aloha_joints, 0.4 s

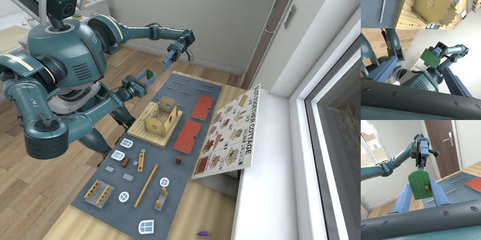R joints 94 31 -117 129 -58 -31 -34, 338 109 210, 20 98 2, 97 -20 -14, 41. L joints 52 68 -43 101 142 -89 -138, 372 223 218, -29 -85 -43, 31 -51 80, 100. Torso joints 296. Base. Camera 707 -468 679, -20 62 -76, 93 37 5
[0.902, 1.188, -0.745, 1.764, 2.479, -1.559, -2.403, 0.91, 1.634, 0.534, -2.042, 2.249, -1.006, -0.541, -0.597, 0.37, 0.296, 0.000, 0.000, 0.000]

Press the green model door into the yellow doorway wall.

[0.904, 1.187, -0.745, 1.764, 2.480, -1.559, -2.401, 0.91, 1.383, 0.321, -2.027, 2.273, -0.790, -1.317, -1.132, 0.33, 0.296, 0.000, 0.000, 0.000]
